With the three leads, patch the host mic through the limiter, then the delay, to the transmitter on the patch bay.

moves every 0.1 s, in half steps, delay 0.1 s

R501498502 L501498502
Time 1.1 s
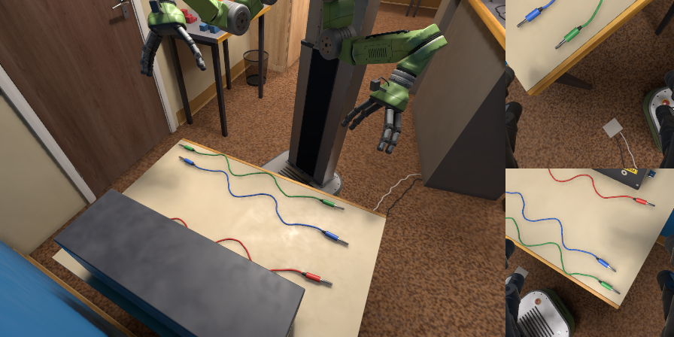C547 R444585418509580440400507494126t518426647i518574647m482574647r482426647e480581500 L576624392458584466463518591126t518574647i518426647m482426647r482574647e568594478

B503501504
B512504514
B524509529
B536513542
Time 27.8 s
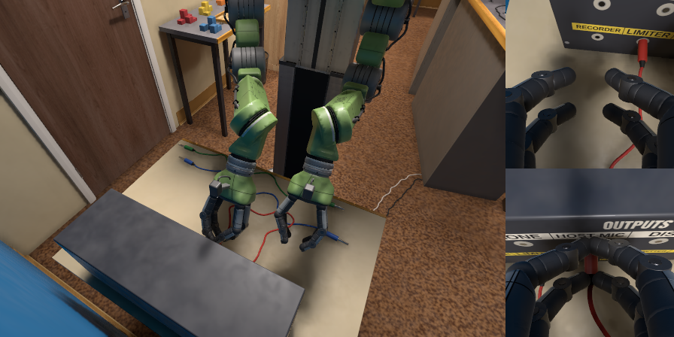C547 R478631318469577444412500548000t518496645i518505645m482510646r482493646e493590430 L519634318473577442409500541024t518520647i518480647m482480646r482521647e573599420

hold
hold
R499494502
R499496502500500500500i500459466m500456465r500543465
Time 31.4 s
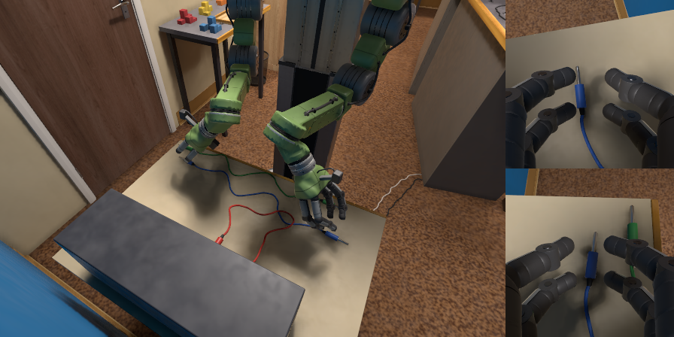C547 R443649406443577527543500590025t518479646i518520646m482521647r482479646e490603466 L545645337549577459436500423025t518520647i518480647m482480646r482521647e568599418

L505518505500488500500
hold
hold
L501498502
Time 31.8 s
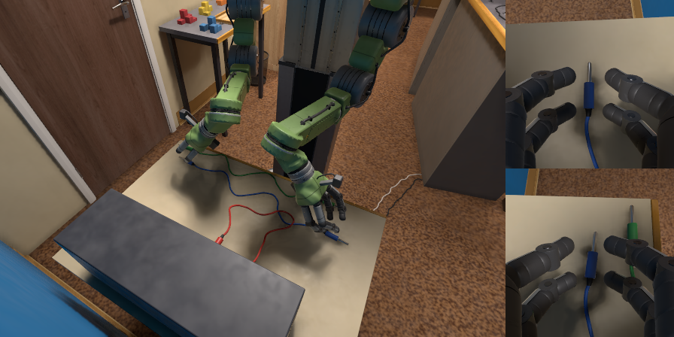C547 R443649406443577527543500590025t518479646i518520646m482521647r482479646e490603466 L546649338553577464444500417025t518520647i518480647m482480646r482521647e566600416

R502500501498502499500 L501502502
R500502500498510499500 L501518502
R500506500500518500500 L500534500502500501500
R500522500500520500500 L500540500
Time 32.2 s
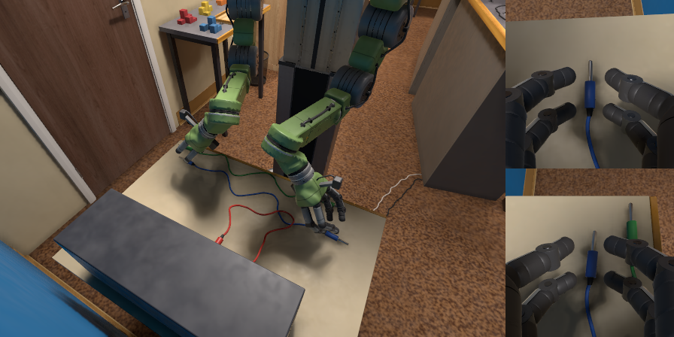C547 R443649406444578529547500588025t518479646i518520646m482521647r482479646e490603465 L546652338553577464444500417025t518520647i518480647m482480646r482521647e566600417

R501534498499518502500 L500536500t500497500i500503500m500502500r500497500
R500538500 L501528502t500494500i500505500m500505500r500495500
R501534502t500502500i500497500m500497500r500502500 L499518502r500495500
R501526504t500505500i500495500m500495500r500504500 Lt500494500i500505500m500505500r500495500
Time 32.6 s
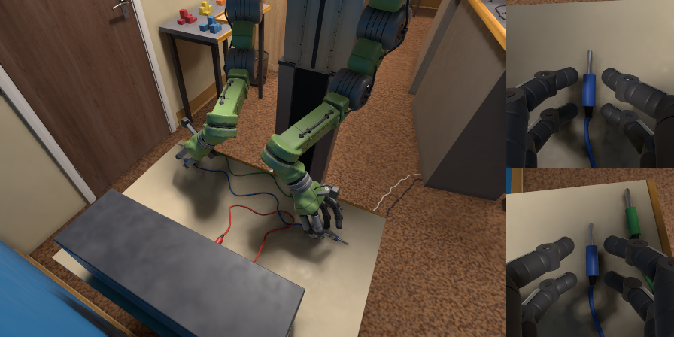C547 R443656406447577535556500583025t518479646i518520646m482521647r482479646e489603460 L546659338553577465444500417017t518516647i518483647m482482646r482518647e565601416

R501516502m500495500r500504500 Lt500495500i500505500m500505500r500495500
R501508502t500505500i500495500m500495500r500504500 L501500502t500495500i500505500m500505500r500495500
Rt500505500i500495500m500495500r500504500 Lt500494500i500505500m500505500r500495500
Rt500505500i500495500m500495500r500504500 Lt500495500i500505500m500505500r500495500
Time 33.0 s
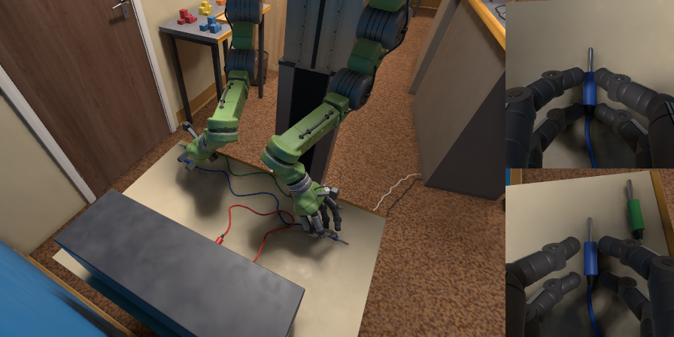C547 R443659406446577535555501583012t518486646i518514647m482515647r482485646e489604460 L546659338553577465444500417004t518509647i518489647m482489647r482512647e565601416

R500502500t500505500i500495500m500495500r500504500 Lt500495500i500505500m500505500r500495500
Rt500505500i500495500m500495500r500504500 Li500505500m500501500r500499500
Rt500505500i500495500m500495500r500504500 Lt500496498i500506497m500507497r500493497
Rt500505500i500495500m500494500r500505500 Lt500493495i500510494m500512494r500488494
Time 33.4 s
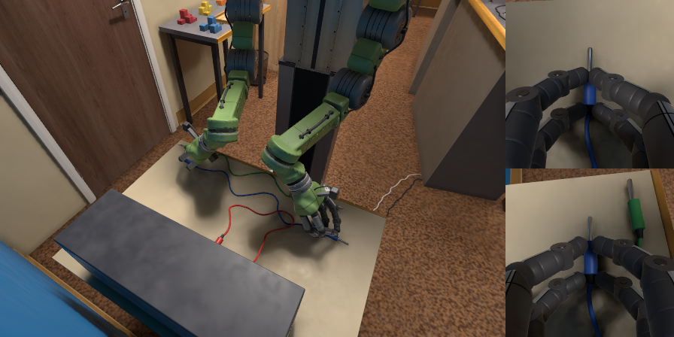C547 R443659406447577535555501583001t518492646i518509647m482512647r482489646e489604460 L546659338553577465444500417000t518506647i518492647m482490647r482510647e565601416

Ri500496500m500494500r500505500 Lt500497497i500504497m500505497r500494497
Rt500503499i500495498m500495498r500504499 Lt500494497i500508496m500509496r500490496
Rt500503498i500494497m500494497r500505497 Lt500494498i500508497
Lt500493498i500509497m500511496r500489496
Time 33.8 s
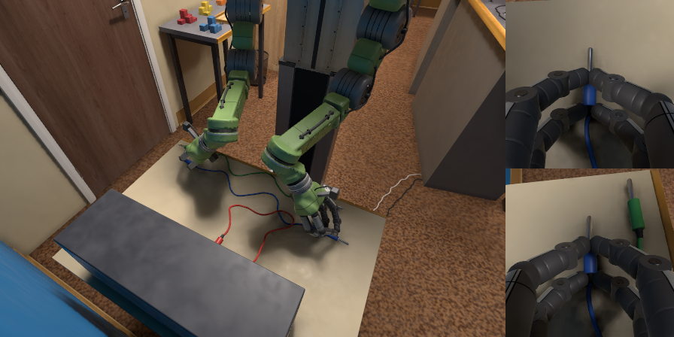C547 R444659406447577535555501583000t518494647i518507647m482510647r482491647e489604460 L546659338553577465444500417000t518505646i518493646m482491646r482509646e565601416

Rt500516492i500477487m500476488r500523488 Li500510496
Rt500528483i500462473m500461474r500538475 Li500509496r500490496
Rt500533476i500455462m500454464r500545464 Lt500493496i500511495m500512495r500488495
R499496502m500455464 Lt500492496i500512494m500513494r500487494
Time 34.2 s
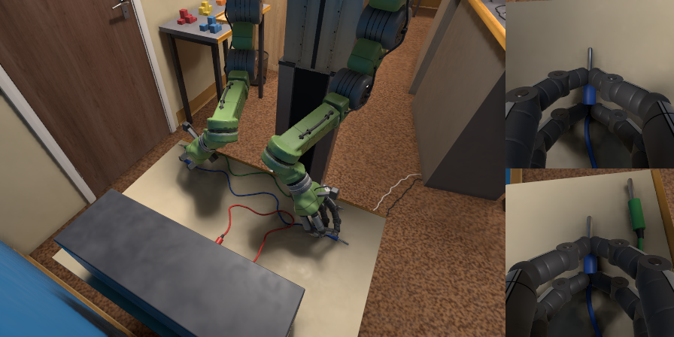C547 R443659406447577535555501583000t518496646i518506646m482509646r482492646e489604460 L546659338553577465444500417000t518504646i518493646m482491647r482509647e565601416

R502474494500496500500i500456463 Lt500491496i500513494m500514494r500486494
R503450482500490500500t500531477 Lt500490495i500514493m500516493r500485493
R507442465500472500500 Li500516493m500517492r500483492
R509450449500456500500 Lt500489495i500517492m500518492r500482492
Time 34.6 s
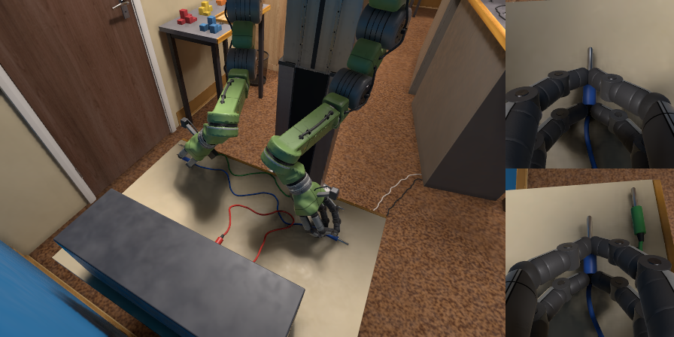C547 R444653403445577532551501586000t518497645i518506646m482509646r482492646e489603460 L546659338553577465444500417000t518504646i518493646m482491646r482509646e565601416

R512466439500448500500 Lt500488494i500518491m500519491r500481491
R511476435500446500500 Lt500487493i500519490m500520490r500480490
R511484435499446502500 Lt500486493i500520490m500521489r500478489
R513490435499444502500 Lt500486492i500521488m500523488r500477488
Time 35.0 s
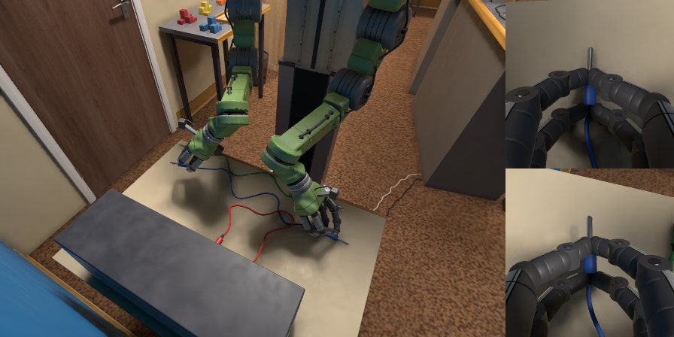C547 R445646390437577510516500599000t518497645i518506646m482509646r482492646e490603460 L546659338553577465444500417000t518504646i518493646m482491646r482509647e565601416

R513494435498444499500 Lt500485491i500523487m500524487r500476487
R513498435498444499500 L499496502t500484491i500524487m500525486r500475486
R513498435498446499500 L496472501500502500500t500483491i500525486m500526485r500474485
R512500437498446499500 L485444500500506500500t500483490i500526485m500527484r500473484
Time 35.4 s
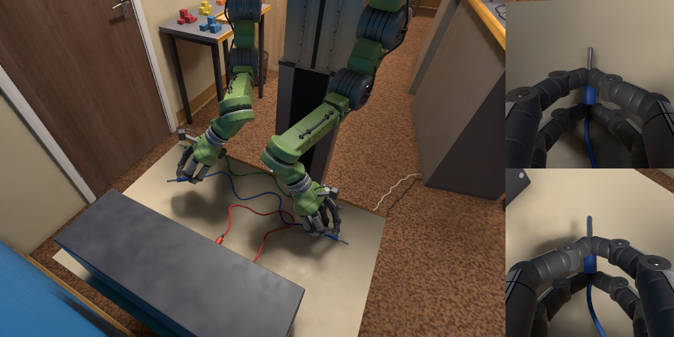C547 R448645375438577485476500597000t518497645i518506646m482509646r482492646e491603461 L546659338553577465444500417000t518503646i518493646m482491646r482508647e565601416

R512502437498444499500 L468424498500520500500t500482489i500527484m500528483r500472483
R512504439498444499500 L451416497498536499500t500481489i500528483m500529482r500471482
R510504439498444499500 L439422496498544499500t500480488i500529482m500531481r500470481
R507504442500446500500 L433434495500548500500i500530482r500469481
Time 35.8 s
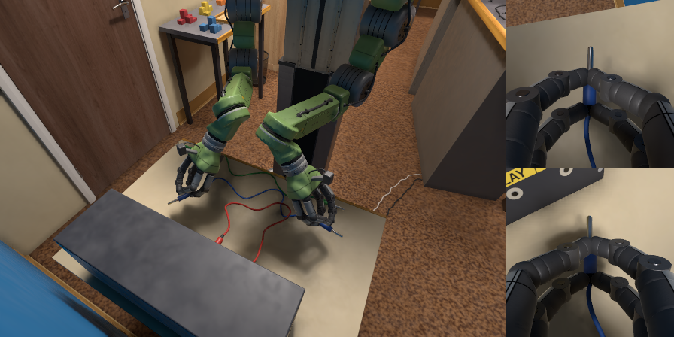C547 R450646360449577462441500581000t518497645i518506646m482509646r482492646e490604461 L538643337545577455430500429000t518503646i518493646m482491646r482508646e566599417

R507506444500448500500 L429446494500548500500t500479487i500531480m500533479r500468479
R503506449498454499500 L429454496500548500500t500478486i500532479r500467478
R498508460498464499500 L428460498500550500500i500533478m500535477r500466477
R496508470498474499500 L429464496500550500500t500477485i500534477m500536476r500465476
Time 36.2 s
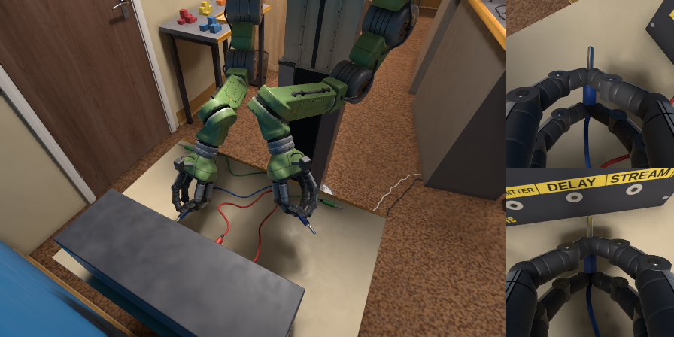C547 R452647348464577447417500556000t518497645i518506646m482509646r482492646e488603458 L522633336528577443410500457000t518503646i518493646m482492646r482508646e565597419

R496506484 L428470498500550500500t500476484i500535476m500536475r500464475
L429472496499550502500t500475484i500536475m500537474r500463474
L431476496499550502500t500475483i500537474m500538473r500462473
L431480496499550502500t500474483i500538473m500539472r500461472
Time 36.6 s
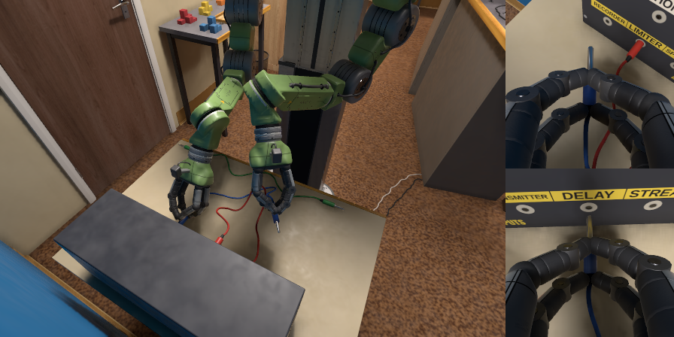C547 R451648345469577444413500549000t518497645i518506646m482509646r482492646e487603456 L506626334506577437400500492000t518503645i518494646m482492646r482508646e564597419

L433486497499550502500t500473482i500538472m500540471r500460471
L435490495499550502500i500539471m500541470r500459470
L443496495499548502500t500472481i500540470m500542469r500458469
L452500495499542502500t500472479i500541468m500542467r500458467
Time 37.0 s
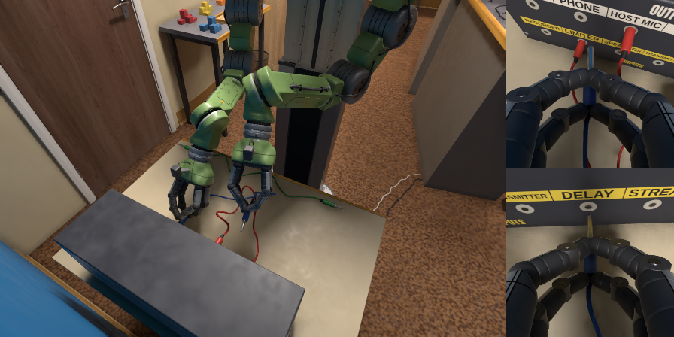C547 R451648345469577444413500549000t518497645i518506646m482509646r482492646e487603456 L492624334483577439404500527000t518503645i518494646m482492646r482508647e562596417

L466504495500534500500t500471479i500541467m500543466r500457466
L479506494500524500500t500470478i500542466m500544465r500456465
L488504497499514502500i500543465m500545464r500455464
Lt500470478
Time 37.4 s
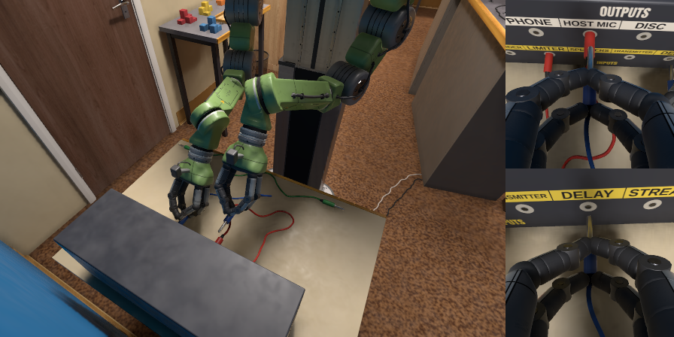C547 R451648345469577444413500549000t518497645i518506646m482509646r482492646e487603456 L484625332470577444412501548000t518502645i518494646m482492647r482508647e561596415

hold
hold
hold
hold
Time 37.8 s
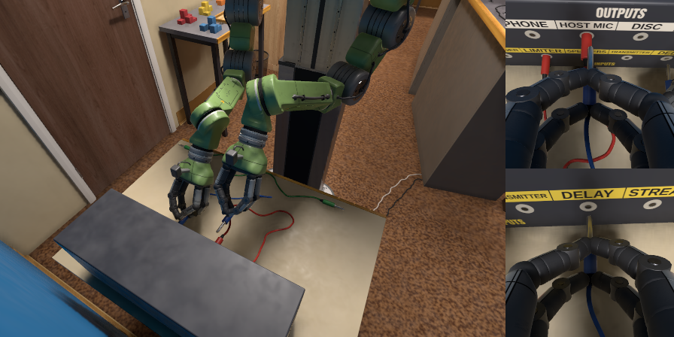C547 R451648345469577444413500549000t518497645i518506646m482509646r482492646e487603456 L484625332469577444413500549000t518502645i518494646m482492647r482508647e561596415

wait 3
R499498496500498500500
R497498489502498501500
R495498488502498501500
R495498488
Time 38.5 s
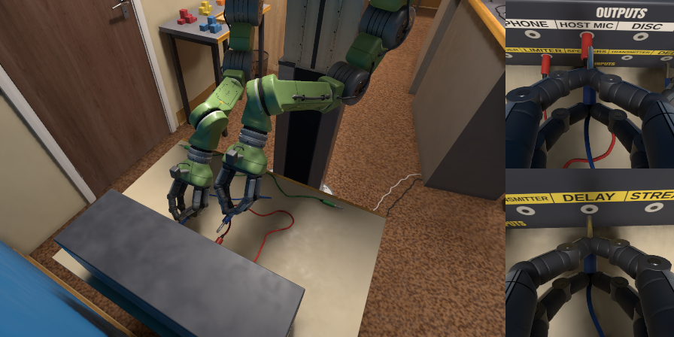C547 R451649344469577444412500548000t518497645i518506646m482509646r482492646e486602454 L484625332469577444413500549000t518502645i518494646m482492647r482508647e561596415

R494498490
R494498490
hold
R501498498
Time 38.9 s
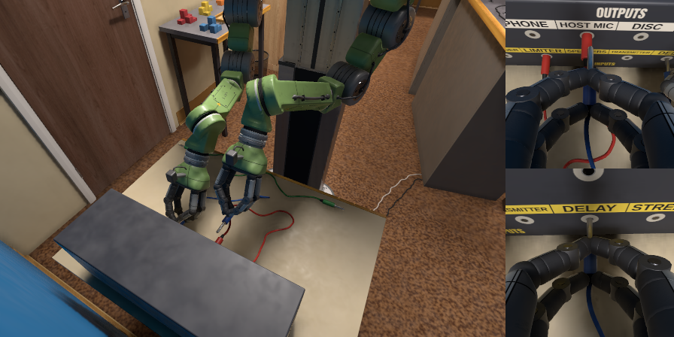C547 R449648341470577444412500548000t518497645i518506646m482509646r482492646e486601451 L484625332469577444413500549000t518502645i518494646m482492647r482508647e561596415

hold
hold
R497496495
R493496488
R489496480498500501500
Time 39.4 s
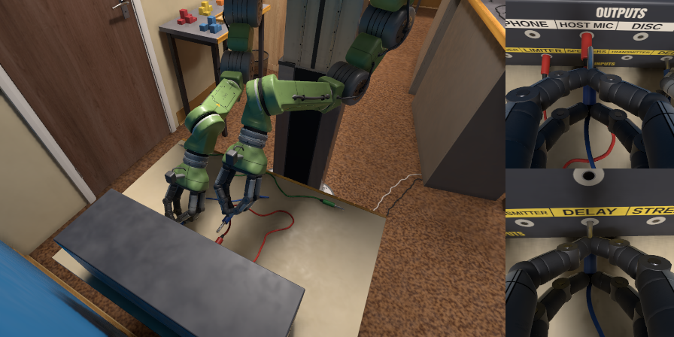C547 R449648340470577444412500548000t518497645i518506646m482509646r482492646e485601451 L484625332469577444413500549000t518502645i518494646m482492647r482508647e561596415

R488494476
R488496476
R484492473496500501500
R483492471493500502500
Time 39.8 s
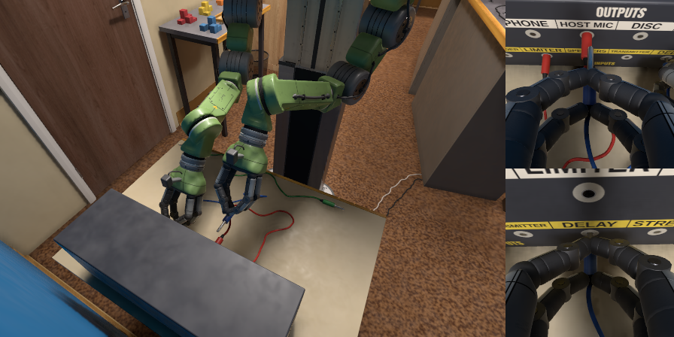C547 R447648337469577444412500548000t518497645i518506646m482509646r482492646e484600446 L484625333469577444413500549000t518502645i518494646m482492647r482508647e561596415

R486494474
hold
R491494481
R496496493498500501500
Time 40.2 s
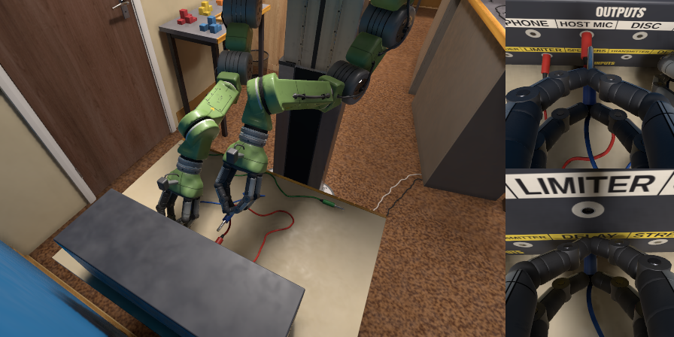C547 R446648336470577444412500548000t518497645i518506646m482509646r482492646e483599445 L484625333469577444413500549000t518502645i518494646m482492647r482508647e561596415

R501498502500500500500
R503498505
R503498505500500500500
hold
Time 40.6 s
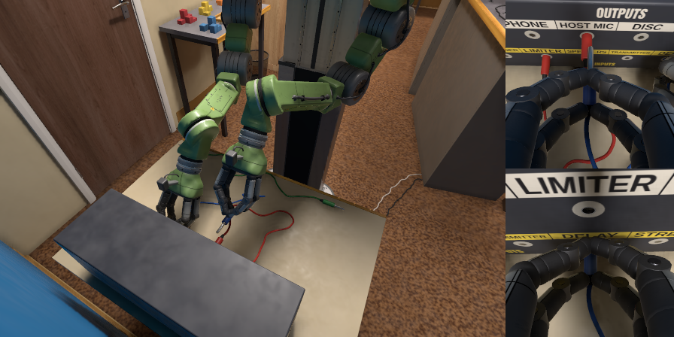C547 R446648336470577444412500548000t518497645i518506646m482509646r482492646e484600446 L484625332469577444413500549000t518502645i518494646m482492647r482508647e561596415

Rr500544464
R501498502
hold
hold
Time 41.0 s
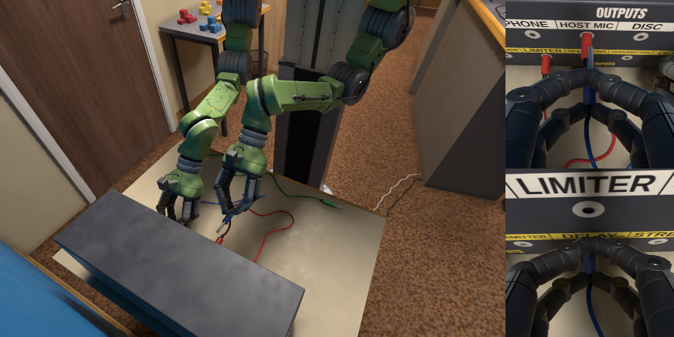C547 R446648336470577444412500548000t518497645i518506646m482509646r482492646e484600446 L484625332469577444413500549000t518502645i518494646m482492647r482508647e561596415

R500498500t500527481i500459468m500458469r500541469
Rt500511492i500478486m500477486r500523486
Rt500491500i500505498m500502498r500498498
R501496502t500484501i500515500m500512500r500488500
R504490507i500515502m500514501r500486501
R507480514t500491501
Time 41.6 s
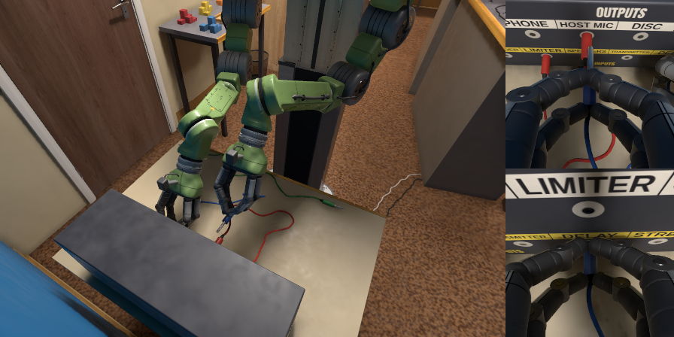C547 R446648336470577444412500548005t518488645i518509644m482512645r482489645e484599446 L484625332469577444413500549000t518502645i518494646m482492647r482508647e561596415

R504458524500502500500m500504501r500496501
R497438536500504500500i500502500 L499498504
R477428556500506500500m500499500 L482500514
R458430574500506500500 L460500525
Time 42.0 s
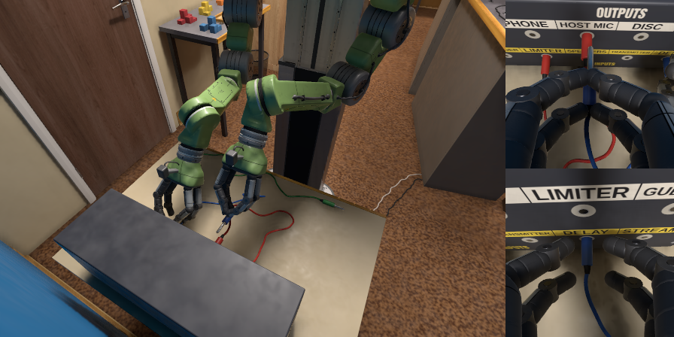C547 R446640340469577444413500549024t518480646i518520647m482522647r482479647e485600450 L484625332469577444413500549000t518502645i518494646m482492647r482508647e561596415

R441442584500506500500 L437502533
R430456585500506500500 L423506540
R429470581502506501500 L416508542502500501500
R434476571 L417510538
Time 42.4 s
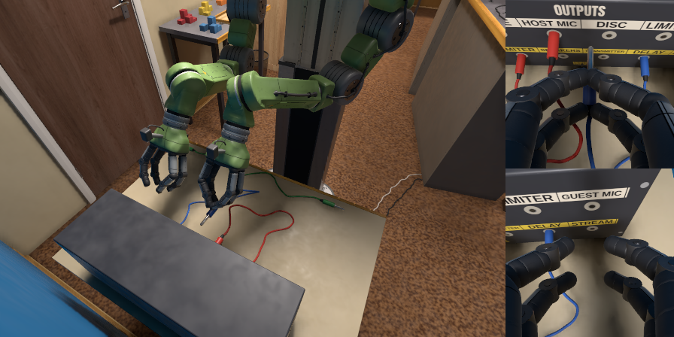C547 R436628356467577445415501552025t518479646i518520647m482521647r482479647e484601459 L472626339469577444413500548000t518502645i518494646m482492647r482508647e555595414

R448484557 L423512531500500500500
R462490544500502500500 L434514524500500500500
R479494525 L449516511
L467518501
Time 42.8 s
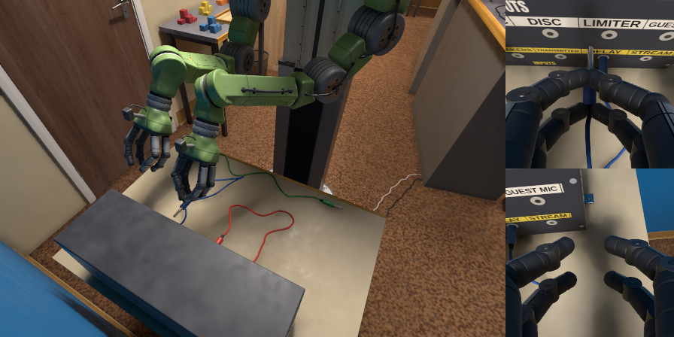C547 R424625369466577446416500554025t518479646i518521647m482521647r482479647e484601465 L456629345470577444412500548000t518502645i518494646m482492647r482508647e544592413

L485512496
hold
L504498501
hold
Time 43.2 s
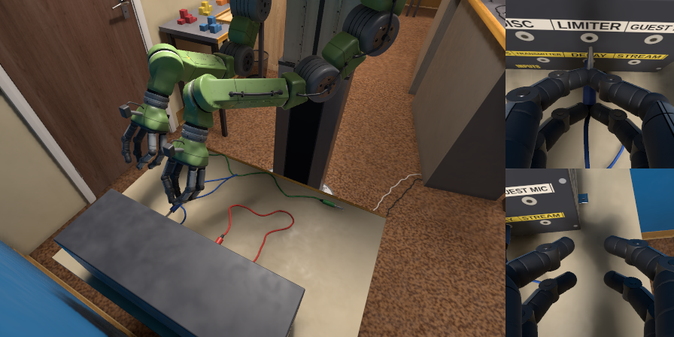C547 R423624370466577446416500554025t518479646i518521647m482521647r482479647e484601465 L451632345470577444412500548000t518502645i518494646m482492647r482508647e540591412

hold
hold
hold
L502500499
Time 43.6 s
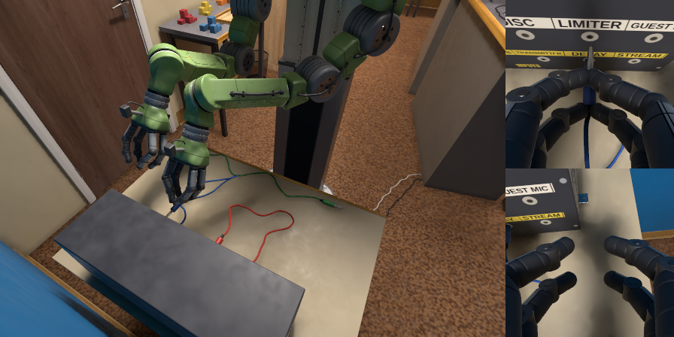C547 R423624370466577446416500554025t518479646i518521647m482521647r482479647e484601465 L451632345469577444412500548000t518502645i518494646m482492647r482508647e540591412

hold
hold
hold
hold
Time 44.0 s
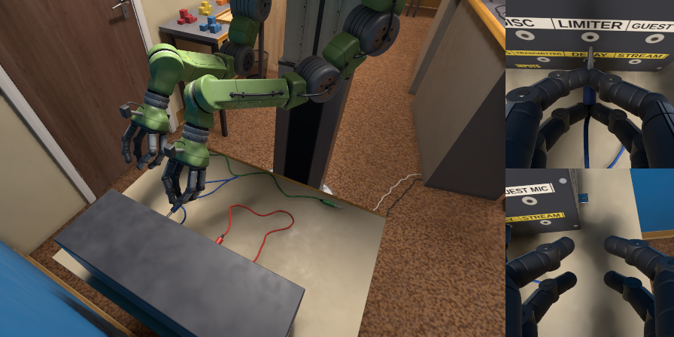C547 R423624370466577446416500554025t518479646i518521647m482521647r482479647e484601465 L451632345469577445412500548000t518502645i518494646m482492647r482508647e540591412

L500496494
L497496489
L497498487
L497498489
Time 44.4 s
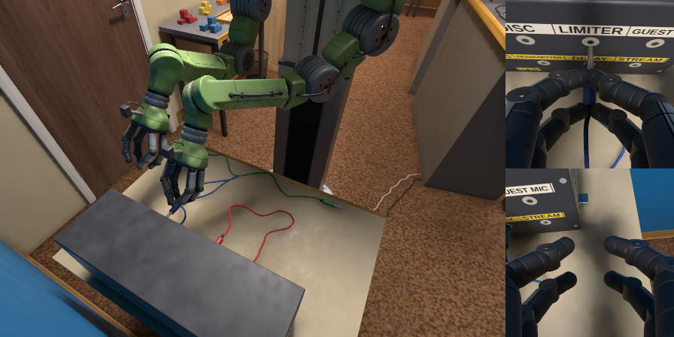C547 R423624370466577446416500554025t518479646i518521647m482521647r482479647e484601465 L450632343470577445412500548000t518502645i518494646m482492647r482508647e539590411

L497498489
L496498491
hold
L501496498
